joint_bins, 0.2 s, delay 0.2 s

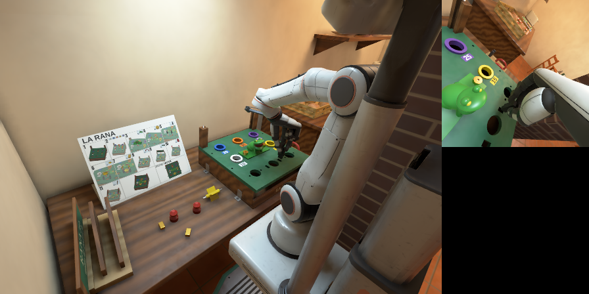R joints 23 -14 132 -67 76 65, 338 -273 180, -20 -5 -98, 0 -100 5, 10, tips 21 50 176, 34 81 178, 9 82 178, -14 61 79, -31 60 72. Torso joints 386. Base. Camera -142 527 705, 64 -56 -52, -63 -77 5

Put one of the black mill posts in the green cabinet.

128 128 128 128 127 129 0 128 128 128 128 128 128 128 128 128 128 128 128 128 128 128 128 128 128 128
